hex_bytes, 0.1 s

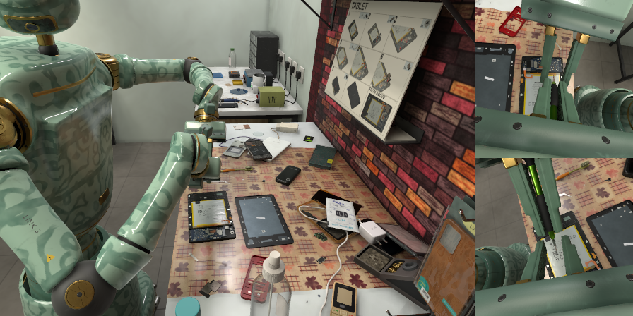R -88 427 657, 3 73 68, 100 0 -5, 24. L -85 403 685, -2 73 -69, -100 1 4, 10. Base. Camera 553, 1 48 88, 100 -1 0

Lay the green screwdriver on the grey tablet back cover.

80C806801800800800D0E800800800800800800FF8800800800
